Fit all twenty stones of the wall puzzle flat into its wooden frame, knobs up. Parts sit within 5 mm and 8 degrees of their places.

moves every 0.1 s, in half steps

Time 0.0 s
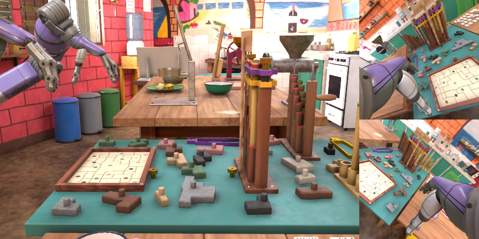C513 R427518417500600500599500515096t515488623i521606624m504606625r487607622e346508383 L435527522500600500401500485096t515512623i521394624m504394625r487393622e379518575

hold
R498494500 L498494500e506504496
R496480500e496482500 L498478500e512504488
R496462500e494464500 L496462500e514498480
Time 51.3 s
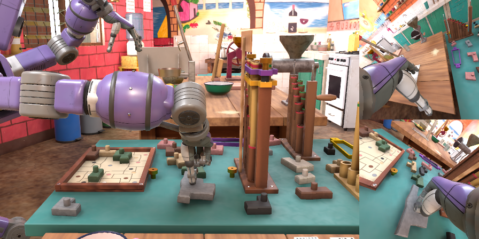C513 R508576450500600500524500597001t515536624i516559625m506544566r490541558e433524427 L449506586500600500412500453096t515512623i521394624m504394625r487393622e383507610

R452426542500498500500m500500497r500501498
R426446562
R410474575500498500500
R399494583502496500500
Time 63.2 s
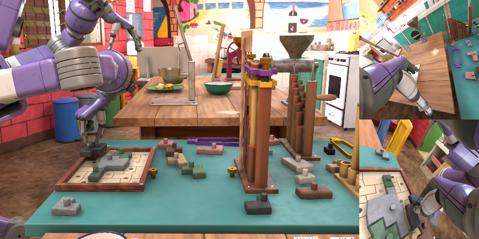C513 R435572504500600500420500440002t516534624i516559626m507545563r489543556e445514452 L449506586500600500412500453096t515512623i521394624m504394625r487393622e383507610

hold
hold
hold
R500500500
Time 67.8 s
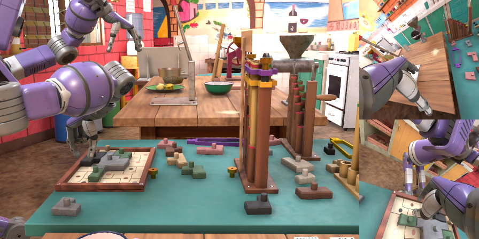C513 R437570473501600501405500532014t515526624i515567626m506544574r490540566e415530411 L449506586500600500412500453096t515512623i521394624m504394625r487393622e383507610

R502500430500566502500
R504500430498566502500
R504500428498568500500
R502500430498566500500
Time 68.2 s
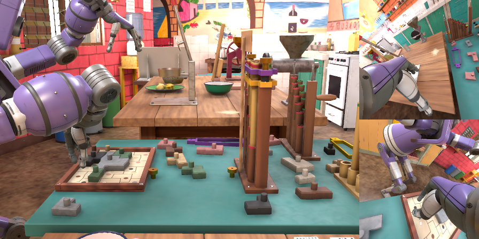C513 R438570457500600500436500577014t515526624i515567626m506544574r490540566e397540403 L449506586500600500412500453096t515512623i521394624m504394625r487393622e383507611

R502500428500566500500e426534488
R502500430500564500500
R502500430498566500500
R502502432498564500500
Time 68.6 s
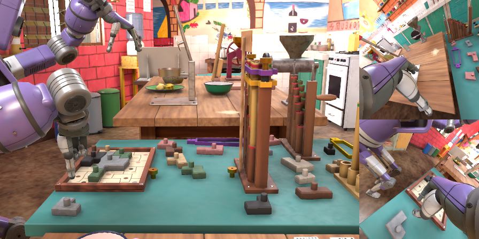C513 R439570441500600500481500598014t515526624i515567626m506544574r490540566e382548401 L449506586500600500412500453096t515512623i521394624m504394625r487393622e383507610

R502504436500560500500
R502506444500552500500
R502514458500540500500e460506502
R502520474500524500500e472504502
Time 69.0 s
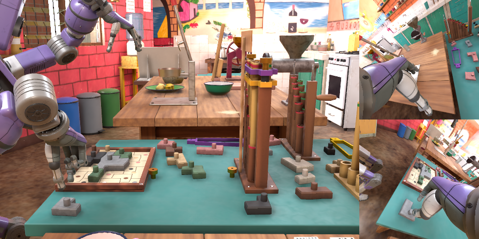C513 R440571430500600501519499598014t515526624i515567626m506544574r490540566e372551401 L449506586500600500412500453096t515512623i521394624m504394625r487393622e383507610

R502514486498512500500
hold
hold
R500502502500500500500
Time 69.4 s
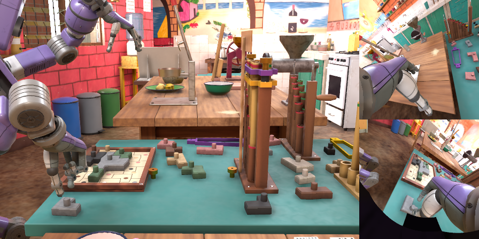C513 R440573428500600500524500597014t515526624i515567626m506544574r490540566e370552401 L449506586500600500412500453096t515512623i521394624m504394625r487393622e383507610

R498510502
R498520500
R500526500
R500528500
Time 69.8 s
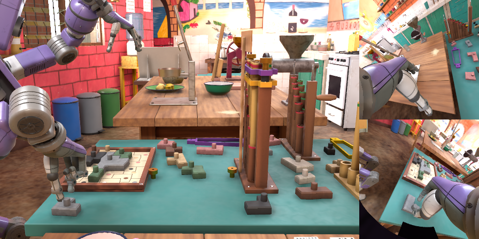C513 R440577428500600500524500597014t515526624i515567626m506544574r490540566e369553402 L449506586500600500412500453096t515512623i521394624m504394625r487393622e383507610

R500524500
R500516500
R500508500
hold
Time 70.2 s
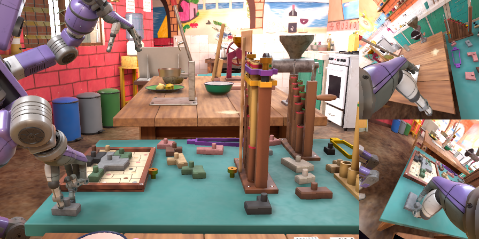C513 R440581428500600500524500597014t515526624i515567626m506544574r490540566e368554402 L449506586500600500412500453096t515512623i521394624m504394625r487393622e383507610

hold
Rt500503500i500496500
Rt500505500i500494500
Rt500505500i500494500
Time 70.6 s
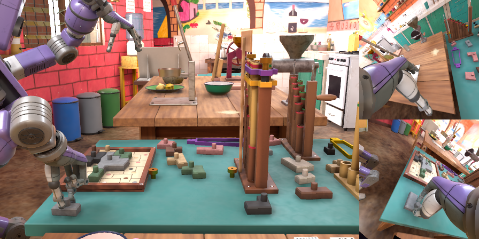C513 R440581428500600500524500597011t515528624i515564626m506544574r490540566e368554402 L449506586500600500412500453096t515512623i521394624m504394625r487393622e383507610

Rt500504500i501493500
Rt500504500i501493500
Rt500504500i501493500
Rt500502500i501496499
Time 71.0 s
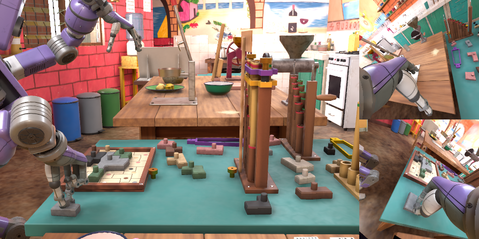C513 R440581428500600500524500597004t515532625i516558627m506544574r490540566e368554402 L449506586500600500412500453096t515512623i521394624m504394625r487393622e383507610

Rt500507498i501492497m500499499r500500499
Rt501512496i502488495m500500497r500500497
Rt501514495i502487495
Rt501515495i502486495m500500497r500500497
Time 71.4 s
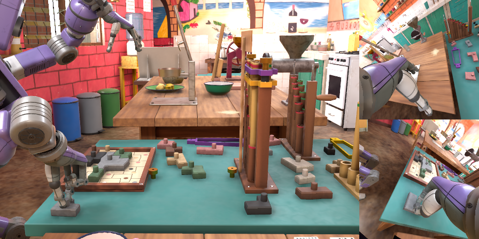C513 R440581428500600500524500597003t515533624i516557626m506544572r490540564e368554402 L449506586500600500412500453096t515512623i521394624m504394625r487393622e383507610

Rm500500497r500500497
Rt501514496m500500497
Rm500500497r500500497
hold
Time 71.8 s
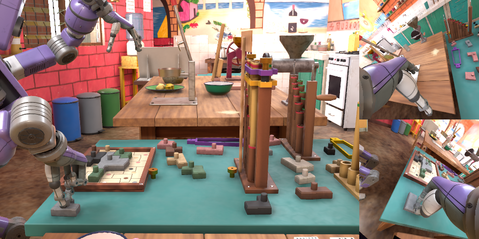C513 R440581428500600500524500597003t515533624i516557626m506544569r491540561e368554402 L449506586500600500412500453096t515512623i521394624m504394625r487393622e383507610

R500496500t502514496m500500497r500500497
R500474500
R502450502500496500500
R512434514500482500500m500500497r499501498
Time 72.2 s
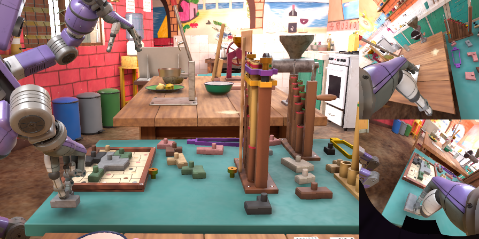C513 R440574428500600500522500598003t515533624i516557626m506544566r491540558e370553402 L449506586500600500412500453096t515512623i521394624m504394625r487393622e383507610

R524432528500466500500
R536454542500450500500
R544482550500438502500m500501498r500502499
R546496554500432500500
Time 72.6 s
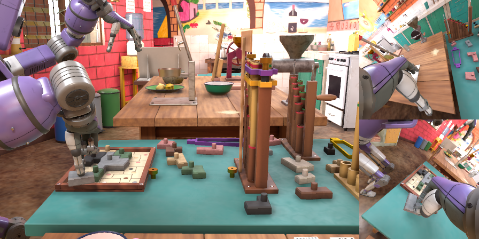C513 R446566436500600500489500599003t515533624i516557626m506545563r490542556e387545401 L449506586500600500412500453096t515512623i521394624m504394625r487393622e383507610

R546498554500432500500
R546498554500434500500
R546498554500432500500
R546500554500432500500
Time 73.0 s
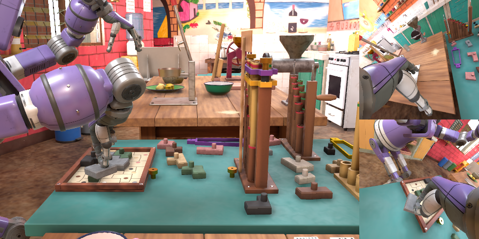C513 R457566449500600500438500578003t515533624i516557626m507545562r490543556e407534406 L449506586500600500412500453096t515512623i521394624m504394625r487393622e383507610

R546500554500432500500
R546500554500434498500
R546500552500434498500e584458567
R542506548500440500500e574474568
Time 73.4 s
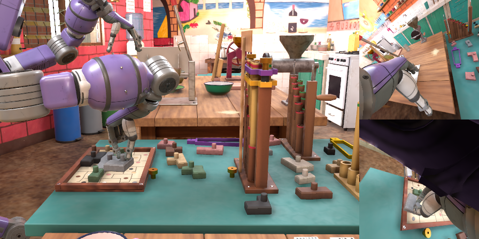C513 R467566461500600500408500540003t515533624i516557626m507545562r490543556e426523419 L449506586500600500412500453096t515512623i521394624m504394625r487393622e383507610

R536516544500446500500
R522526526500466498500
R510532512500484498500
R502524502
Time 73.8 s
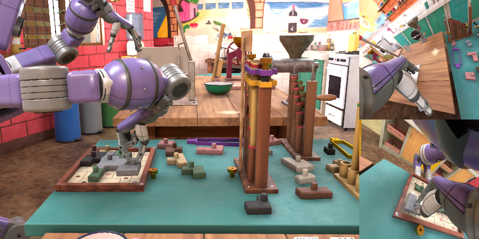C513 R471572466500600500402500519003t515533624i516557626m507545562r490543556e434521429 L449506586500600500412500453096t515512623i521394624m504394625r487393622e383507610

R500510500
R500500500500500500500
hold
hold
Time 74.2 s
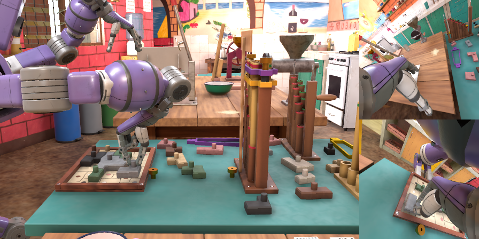C513 R471573466500600500402500519003t515533624i516557626m507545562r490543556e434522429 L449506586500600500412500453096t515512623i521394624m504394625r487393622e383507610

R502502500496500506500
R502504502490500510500
R502508504492500508500
R500510502e506496506
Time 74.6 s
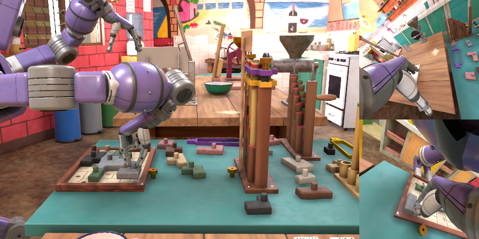C513 R471574466495600495402496519003t515533624i516557626m507545562r490543556e436521432 L449506587500600500412500453096t515512623i521394624m504394625r487393622e383507610

R498510500e502496502
R500510500e502496502
R500510500
R500510500
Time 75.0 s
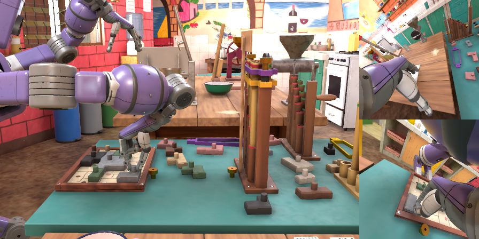C513 R471576466495600495402496519003t515533624i516557626m507545562r490543556e437521432 L449506586500600500412500453096t515512623i521394624m504394625r487393622e383507611

R500510500
R500510500
R500510500
hold
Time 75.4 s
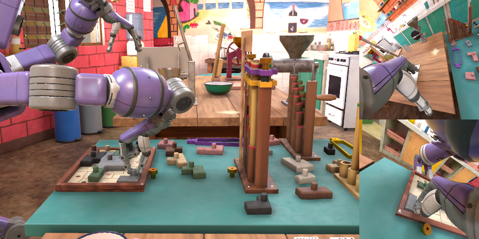C513 R471579466495600495402496519003t515533624i516557626m507545562r490543556e437522433 L449506586500600500412500453096t515512623i521394624m504394625r487393622e383507611

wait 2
R500500500t501507498i501493498
Rt500501500i500499500
Rt500499500i500501500
Rt500498500i500501500
Rt500498500i500502500
Rt500497500i499503500
Rt500496500i499504499
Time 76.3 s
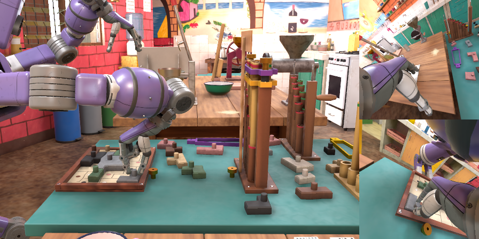C513 R471579466495600495402496519008t515530625i515561626m507545562r490543556e437522433 L449506586500600500412500453096t515512623i521394624m504394625r487393622e383507611

Rt500498500i499505499m500499503r500499503
Rt501501500m500500504r500498506
Rt500502500i500501500m500499508r500498507
Rm500500505r500498507
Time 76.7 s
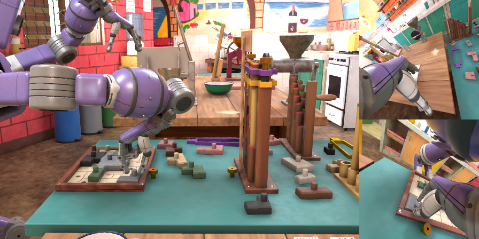C513 R471579466495600495402496519010t515529625i515565626m507544568r490541562e437522433 L449506586500600500412500453096t515512623i521394624m504394625r487393622e383507611

hold
Rm500500502
Rr500500501
Rm500500502r500500501
R500486500500502500500m500500502
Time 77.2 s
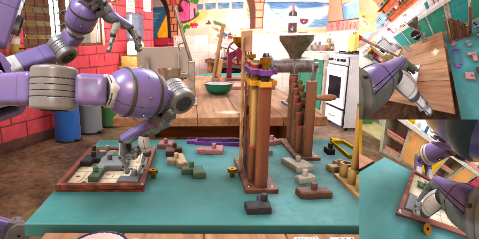C513 R471579466495600495402496519009t515530625i515564626m507544571r490540566e437522433 L449506586500600500412500453096t515512623i521394624m504394625r487393622e383507611

R502462502500506500500m499500502
R508454504500520500500t500497500i500503500
R518462508500544500500m500500502
R524478510500562500500t500497500
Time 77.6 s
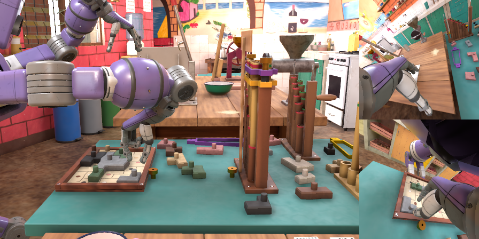C513 R473571467494600497409496541013t515527625i515566626m506544573r490540566e436520432 L449506586500600500412500453096t515512623i521394624m504394625r487393622e383507611

R526490510500568498500
R526498510502568498500
R526500512502572498500
R528500512500572498500
